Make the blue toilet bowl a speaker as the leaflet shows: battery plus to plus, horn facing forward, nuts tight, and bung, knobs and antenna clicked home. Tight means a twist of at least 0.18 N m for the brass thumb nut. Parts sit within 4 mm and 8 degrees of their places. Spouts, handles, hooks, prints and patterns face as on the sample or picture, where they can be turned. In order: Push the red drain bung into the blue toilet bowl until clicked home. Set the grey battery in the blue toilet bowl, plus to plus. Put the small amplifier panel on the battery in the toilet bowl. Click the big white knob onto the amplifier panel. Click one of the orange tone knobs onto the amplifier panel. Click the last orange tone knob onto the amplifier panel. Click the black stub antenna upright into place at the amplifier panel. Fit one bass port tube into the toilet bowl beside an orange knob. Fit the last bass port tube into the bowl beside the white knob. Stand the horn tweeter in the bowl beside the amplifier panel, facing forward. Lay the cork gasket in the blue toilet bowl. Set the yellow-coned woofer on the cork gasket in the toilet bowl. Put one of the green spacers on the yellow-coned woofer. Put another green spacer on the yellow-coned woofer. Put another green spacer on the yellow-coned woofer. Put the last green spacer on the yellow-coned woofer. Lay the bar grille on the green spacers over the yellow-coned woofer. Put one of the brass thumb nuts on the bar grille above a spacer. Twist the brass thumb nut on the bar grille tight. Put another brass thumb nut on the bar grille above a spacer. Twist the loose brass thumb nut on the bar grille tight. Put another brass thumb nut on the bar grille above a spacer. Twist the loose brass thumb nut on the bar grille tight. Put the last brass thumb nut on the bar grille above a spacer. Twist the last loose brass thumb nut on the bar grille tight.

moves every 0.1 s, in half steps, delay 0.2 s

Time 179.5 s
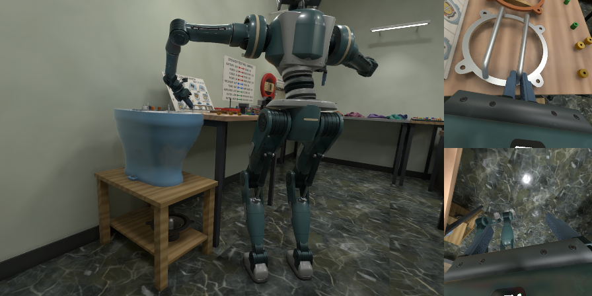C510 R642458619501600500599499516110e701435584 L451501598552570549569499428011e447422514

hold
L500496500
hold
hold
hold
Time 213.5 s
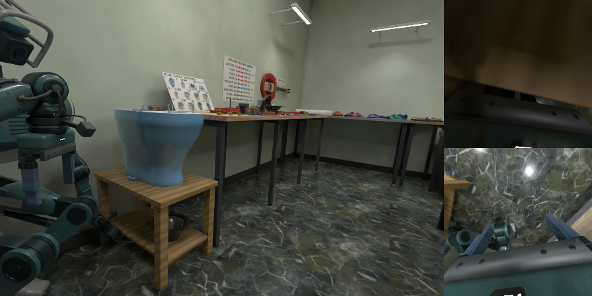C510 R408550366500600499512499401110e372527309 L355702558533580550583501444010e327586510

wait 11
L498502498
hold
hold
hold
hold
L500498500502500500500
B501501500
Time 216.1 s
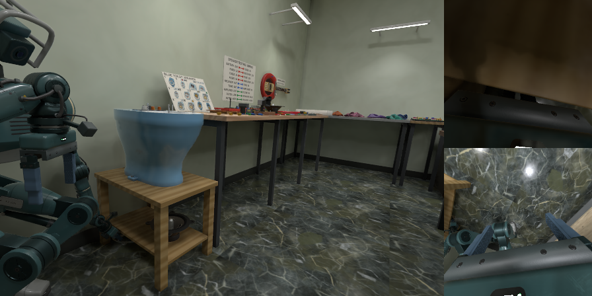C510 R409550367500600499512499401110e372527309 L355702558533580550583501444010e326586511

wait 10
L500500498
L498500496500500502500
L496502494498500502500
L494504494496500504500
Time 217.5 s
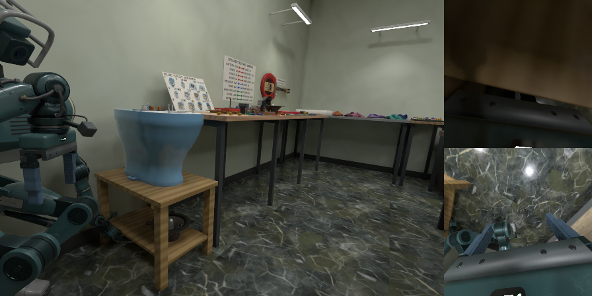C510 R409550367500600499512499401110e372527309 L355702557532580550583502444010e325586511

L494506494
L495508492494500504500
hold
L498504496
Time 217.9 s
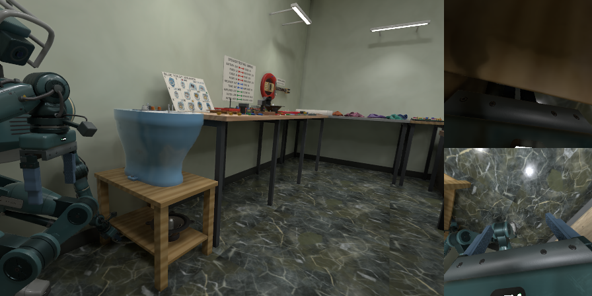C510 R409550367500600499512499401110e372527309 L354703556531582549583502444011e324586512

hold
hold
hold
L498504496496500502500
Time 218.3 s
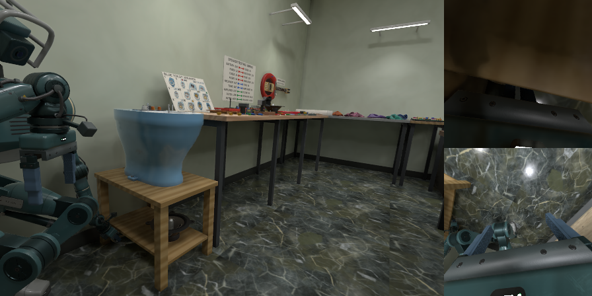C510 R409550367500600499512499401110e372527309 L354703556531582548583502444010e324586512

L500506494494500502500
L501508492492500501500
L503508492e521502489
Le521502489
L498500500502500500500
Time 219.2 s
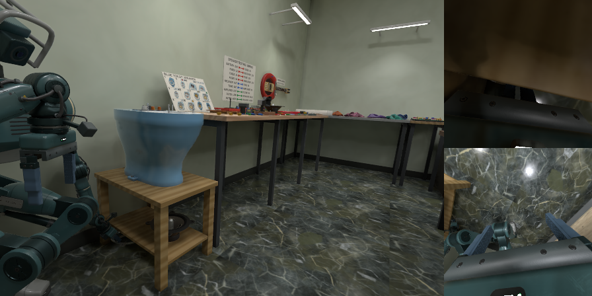C510 R409550367500600499512499401110e372527309 L354703556531583547582501443011e324585513

hold
L498500500498498502500
L498502500 B502498500
B504496500
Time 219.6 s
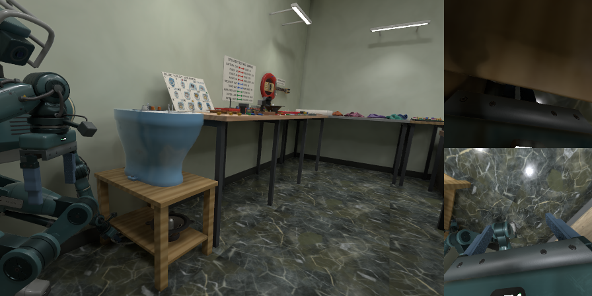C510 R409550367500600499512499401110e372527309 L354703556531583547582502443011e324585513

B506494500
B507494500
B507494500
L504500498498500500500
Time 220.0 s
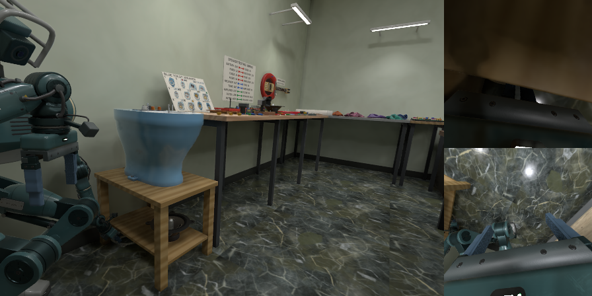C510 R412550365500600499512499401110e375527308 L356703554530583547583501444011e327585511

hold
hold
hold
hold
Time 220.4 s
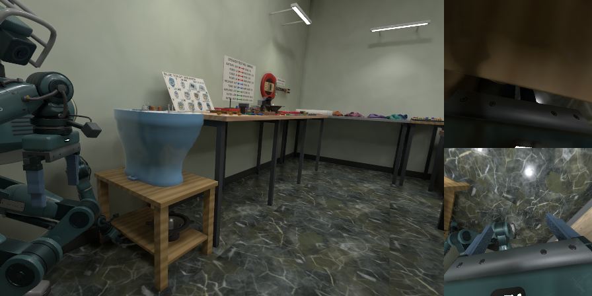C510 R412550364500600499512499401110e376527307 L357703553530583546583501444011e327585511

L500498500502500500500
hold
L500498500500500498500
L504498498
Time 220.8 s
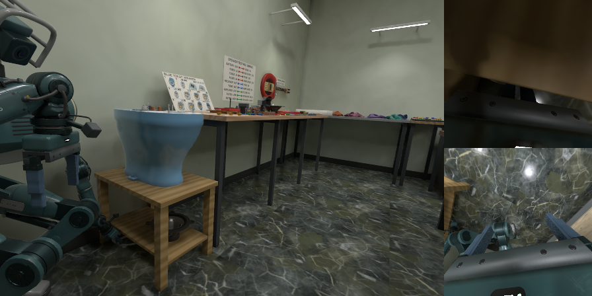C510 R412550364500600499512499401110e376527307 L357703553530583546583501444011e326585512

L506498494498502496500
L508498495496502494500
L508496495496502494500
L508496495498502496500
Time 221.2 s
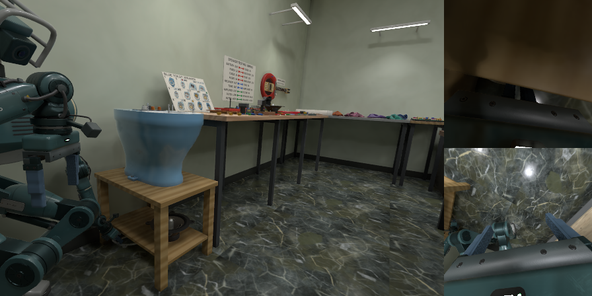C510 R412550364500600499512499401110e376527307 L358703552533583545582498443011e326585512

L508496497498502496500
L508496497496502494500
L506498494
L504500494
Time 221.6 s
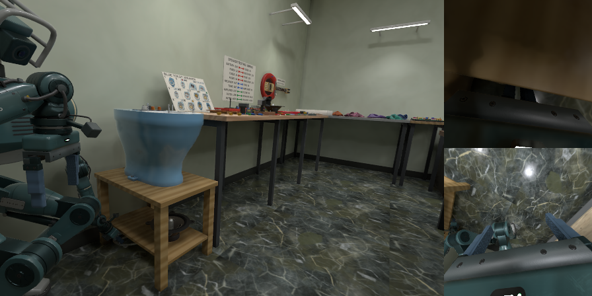C510 R412550364500600499512499401110e376527307 L360702551536583543581494442011e325584514

hold
hold
hold
B501499500
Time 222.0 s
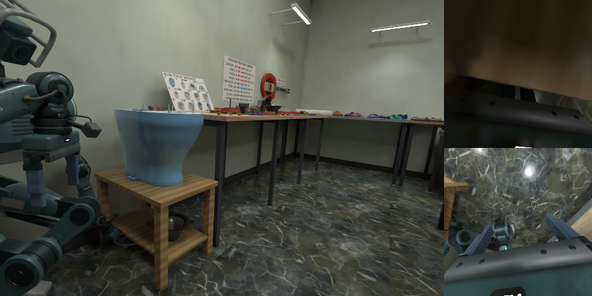C510 R412550364500600499512499401110e376527307 L360702551537583542581494442010e325584514

B502498500
B505496500
B507494500
B509492500
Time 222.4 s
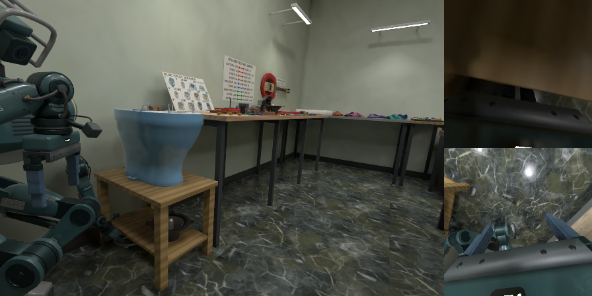C510 R413550364500600499512499401110e377527306 L361702550537583542581493442011e326584513

B509492500
B508493500
B506495500
hold
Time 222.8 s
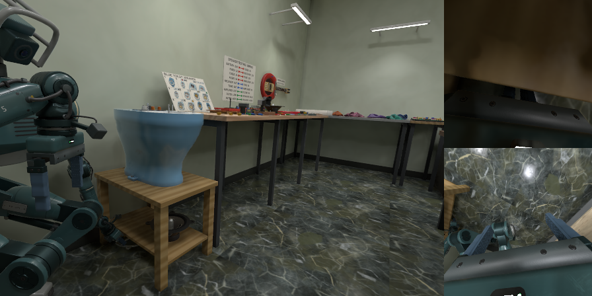C510 R418550361500600499512499401110e381527303 L366702547537583541581493442011e330584511

B500498500
B499496500
B498492500
B498489500
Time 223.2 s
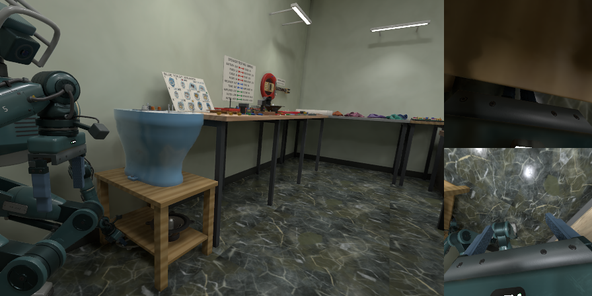C510 R418550360500600499512499401110e381527302 L366702546537583541581493442010e331584509

B498488500
B499488500
B499490500
B499493500
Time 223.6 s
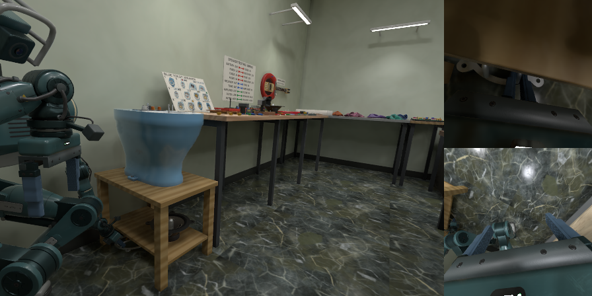C510 R418550355500600499512499401110e381527297 L366702541537583541581493442010e331584504

hold
hold
hold
L500498500
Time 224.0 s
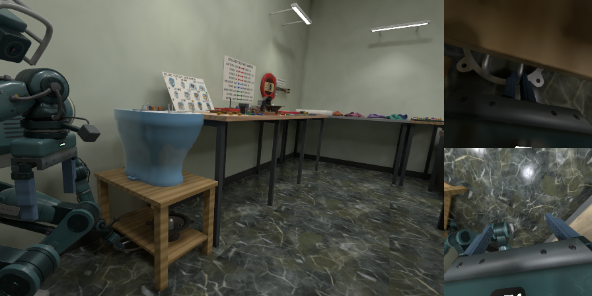C510 R418550353500600499512499401110e381527295 L366702539537583541581493442010e330584503

hold
hold
hold
hold
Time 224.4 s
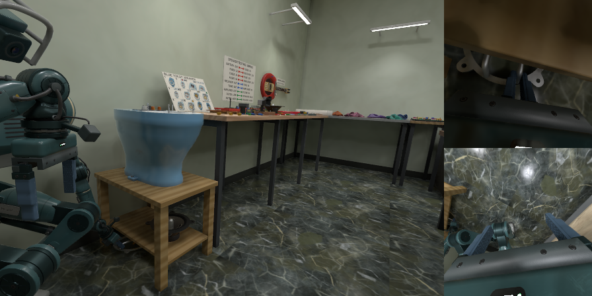C510 R418550353500600499512499401110e381527295 L366702539537583541581493442010e330584503

hold
hold
hold
hold
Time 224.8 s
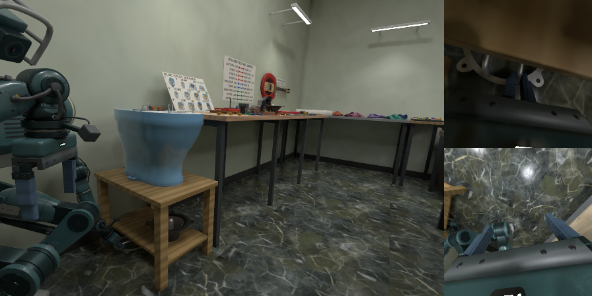C510 R418550353500600499512499401110e381527295 L366702539537583541581493442010e330584503

hold
hold
hold
L498500500
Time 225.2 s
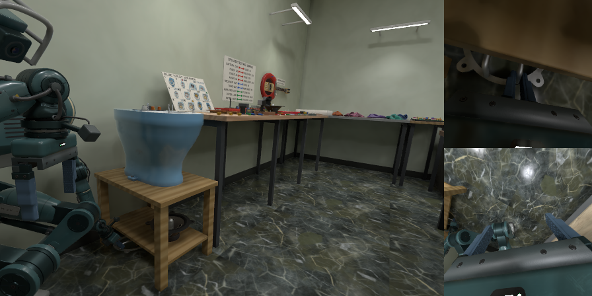C510 R418550353500600499512499401110e381527295 L366702539537583541581493442010e330584503

L494502498500500502500
L492504493500500504500
L491504491498498506500
L490504493496498506500
L490504495496498506500
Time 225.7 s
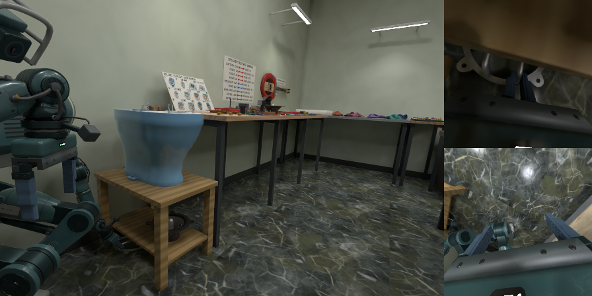C510 R418550353500600499512499401110e381527295 L365703538535584541581495442011e330584503

L488506493496498506500
L491508491496498506500
L490506493496498506500
L490506495496498506500
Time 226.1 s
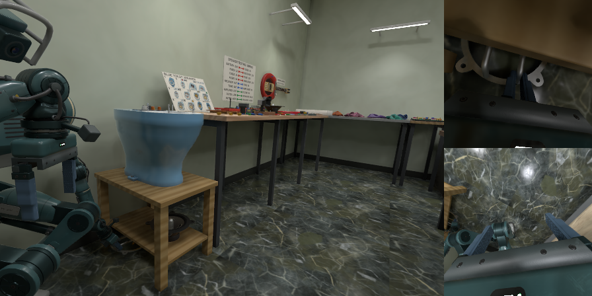C510 R418550353500600499512499401110e381527295 L363704537531586540582497443011e329584503

L488506495493500508500
L488508493493500508500
L488508493495498508500
L490508493495498508500
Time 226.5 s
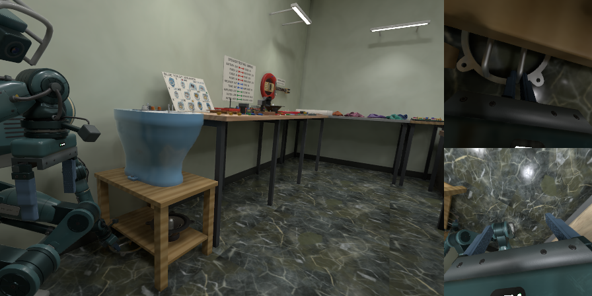C510 R418550353500600499512499401110e381527295 L361704536527588538582499443011e328584503

L490506493496498506500
L488506493496500506500
L490506495495500508500
L496504498
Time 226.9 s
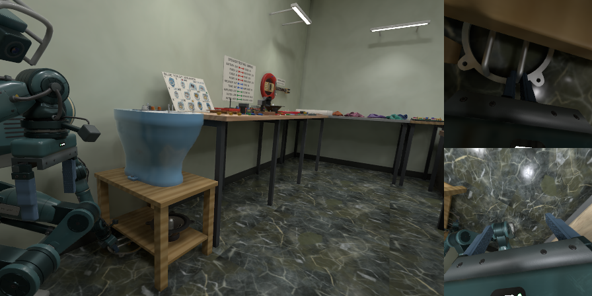C510 R418550353500600499512499401110e381527295 L359706534523590537583501444011e329584503

hold
hold
hold
B500498501
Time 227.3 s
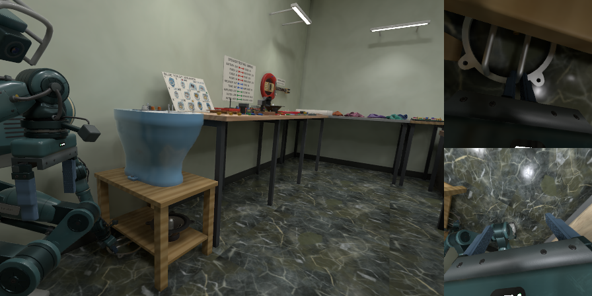C510 R418550353500600499512499401110e381527295 L358706534522591537583503444011e329584503

B503493503
B507485507
B511478511
B514472513
L500498502 B515470514
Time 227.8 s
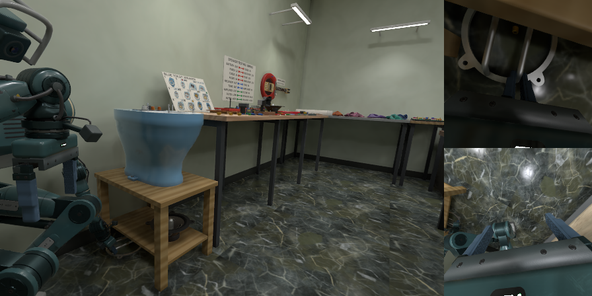C510 R421550350500600499514499401110e387527291 L359706530520591535584502445011e331584498

B515470515
B513473514
B510478511
B507486507
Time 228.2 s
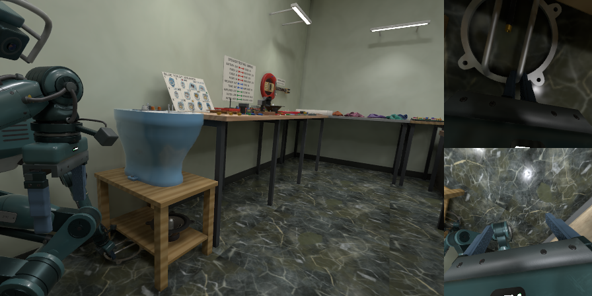C510 R432550343500600499518499402110e400527282 L362707520519592536586502449011e336584486

hold
B502497503
B503494508
B507488515
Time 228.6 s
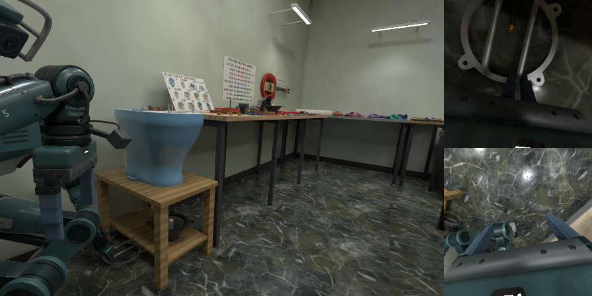C510 R437550340500600499520499402110e404527280 L363706516518592536587503450011e337584483

B510482521
B513477526
B516473531
B518470535
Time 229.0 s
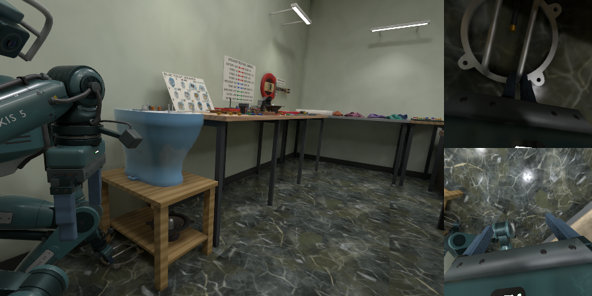C510 R443550340500600499525499403110e416527278 L361706512516592537589502455011e337584477

B520467538
B521465540
B521465542
B521464543
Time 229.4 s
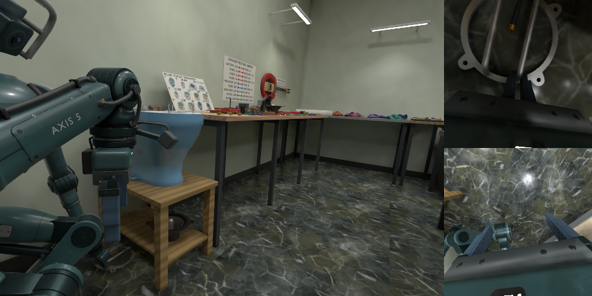C510 R460550340500600499535499406110e440527276 L359706503512592538594502465011e339584465

B521465542
B521466540
B520468538
B518470535
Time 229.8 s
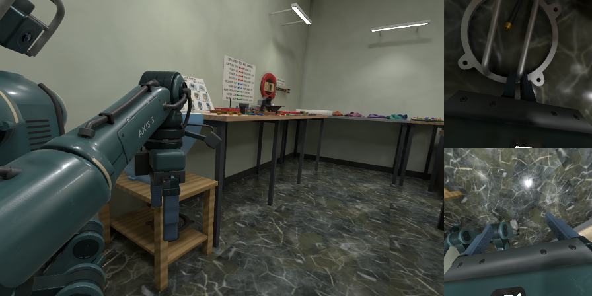C510 R478550343500600499547499412110e467527277 L358706492507591540597502477011e343584451

B515473532
B513477527
B510482521
B508487515
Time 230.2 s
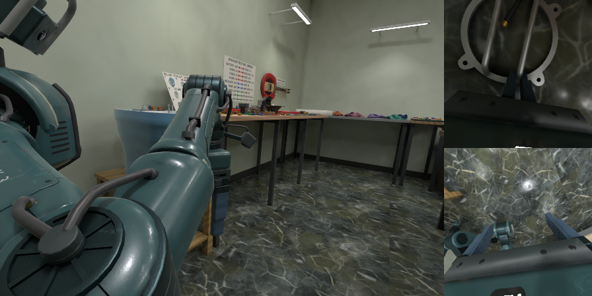C510 R493550347500600499555499417110e487527280 L358706483503591540599503487011e347584442

B505492509
hold
hold
L500498500
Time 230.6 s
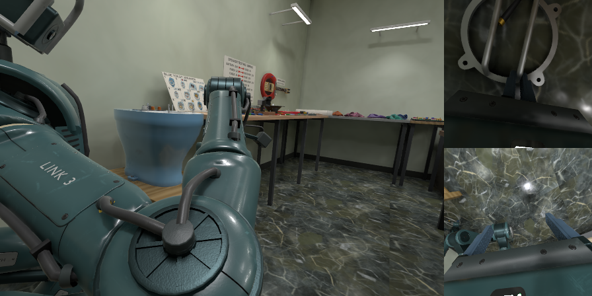C510 R499550350500600499559499419110e494527281 L358706479501592540600503491011e348584439

hold
B501498503
B504494509
B507488519
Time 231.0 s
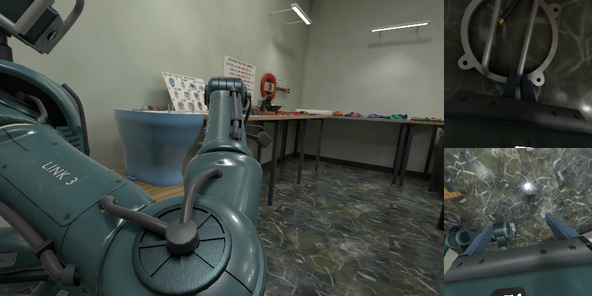C510 R498550350500600499559499419110e494527282 L358706479501592540600502491011e348584439

B511481529
B514476538
B517471545
B519469550
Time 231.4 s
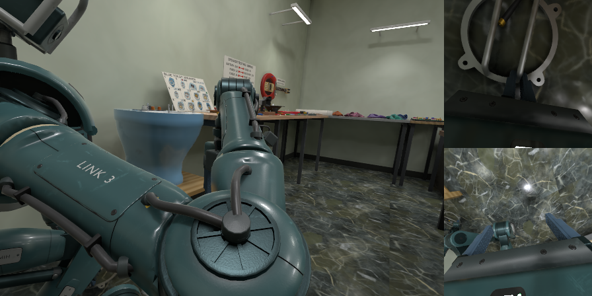C510 R505550354501600499564499423110e508527287 L357706474499592540600502497011e350584432

B520467553
B521467554
B520467553
B519470549
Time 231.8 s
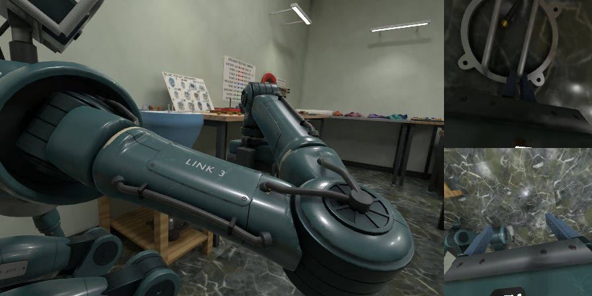C510 R519550367500600499575499434110e533527301 L354706463493592540599502513011e354584420

B516474543
B513478535
B509483526
B506490516
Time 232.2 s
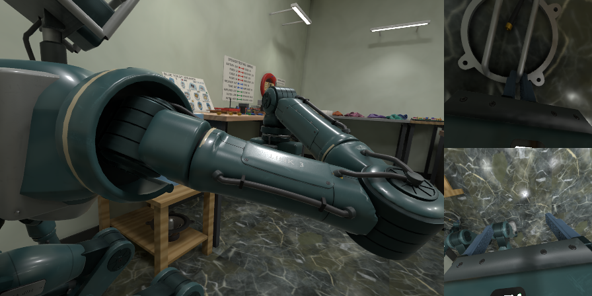C510 R531550380500600499583499445110e552527317 L354706452487592538596502527011e359584410

hold
hold
hold
hold
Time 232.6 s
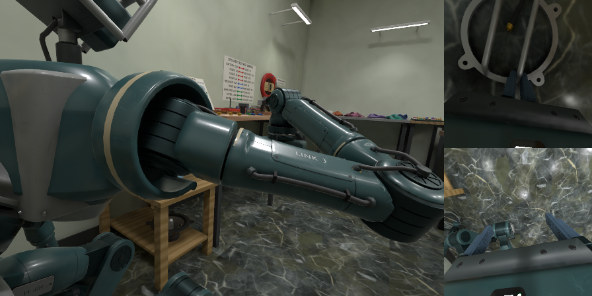C510 R534550385500600500586499448110e556527320 L354706449486592538595503530011e360584408

L500496500
L500488502502500500500
L498478504504500500500
L498466506504502498500
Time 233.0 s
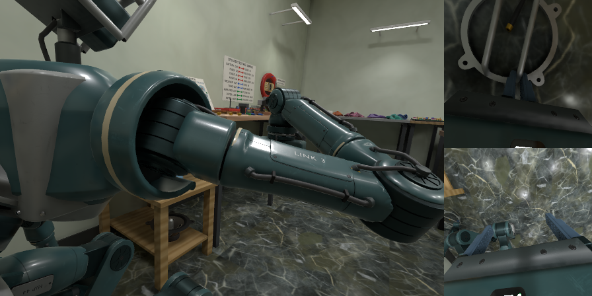C510 R533550384501600500586499448110e556527320 L354706450486591538595502530011e358583408

L497454508504502496500
L491434513504500498500
L487416515
L485402517e414422532
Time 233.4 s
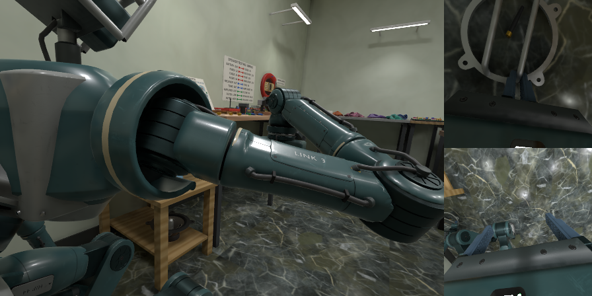C510 R533550384501600500586499448110e556527320 L354698451488591540595500530011e343576409

L485396517
L485394517
L487394517
L489394519
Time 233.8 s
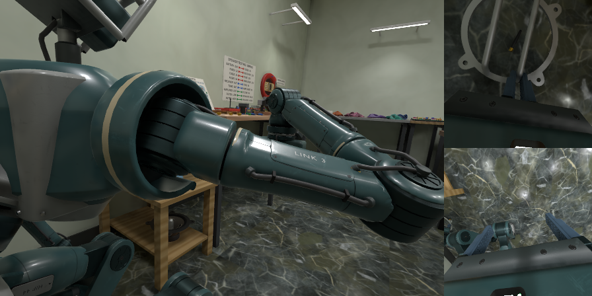C510 R533550384501600500586499448110e556527320 L350677454487591540595500530011e326558416

L489394519
L493394520504500500500
L497392520
L499392518
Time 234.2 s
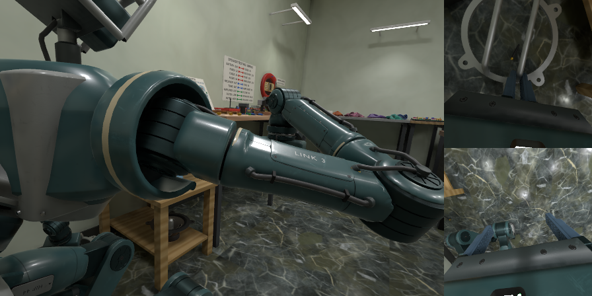C510 R533550385501600500586499448110e556527320 L347654457487591540595500530011e317537424

L501392520
L503394518
L505392518
L509394519e527390522
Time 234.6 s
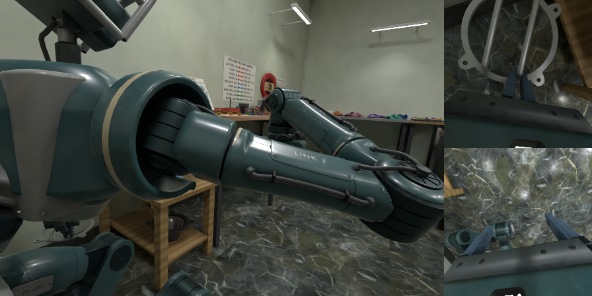C510 R533550385501600500586499448110e556527320 L348630461488591541595499530011e318513433

L511394521
L511392521
L511394519502502502500
L515394519
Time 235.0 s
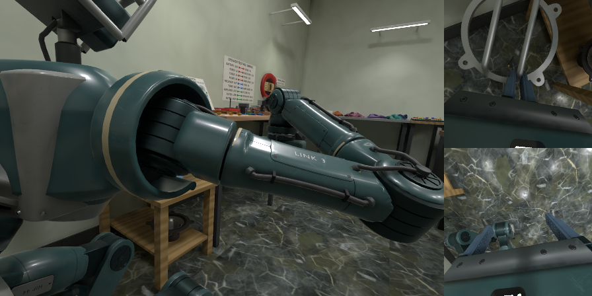C510 R533550384501600500586499448110e556527320 L350607465488591540595499530011e325488436

L515392519e564384474
L515392519504500502500
L513394519e569398450
L513408517e558418444
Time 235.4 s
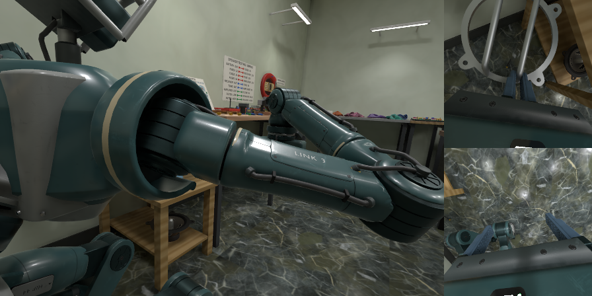C510 R533550385501600500586499448110e556527320 L353582469487590541595500530011e338462430

L509422515e534444440
L507432512e494472433
L507442511e468492436
L506458506e467502450
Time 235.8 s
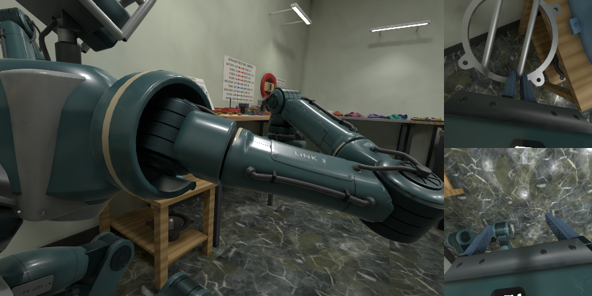C510 R533550384501600500586499448110e556527320 L356566471487590541595500530011e346449418

L502478502e480506473
hold
hold
hold
